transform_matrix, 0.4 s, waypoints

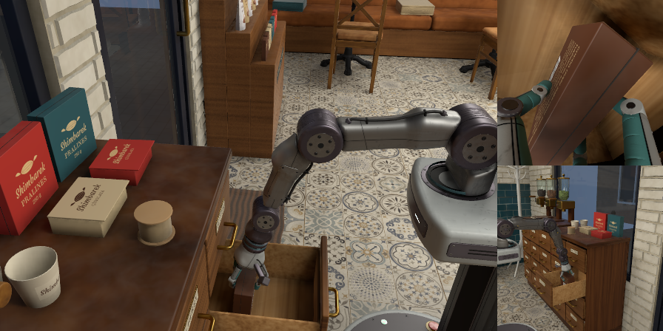R 521 33 605, 27 2 -96, 96 0 27, 43, tips 0 -44 123, 17 10 120, -18 10 120. Camera 393 820 1447, 11 -84 -53, -99 -13 0
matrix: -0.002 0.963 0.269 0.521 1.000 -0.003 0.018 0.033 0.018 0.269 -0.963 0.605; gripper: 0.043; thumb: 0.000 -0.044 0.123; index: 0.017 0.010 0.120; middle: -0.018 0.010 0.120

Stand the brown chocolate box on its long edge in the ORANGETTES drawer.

matrix: -0.002 0.963 0.268 0.520 1.000 -0.002 0.015 0.033 0.015 0.268 -0.963 0.577; gripper: 0.028; thumb: 0.000 -0.022 0.119; index: 0.008 0.005 0.116; middle: -0.009 0.005 0.115
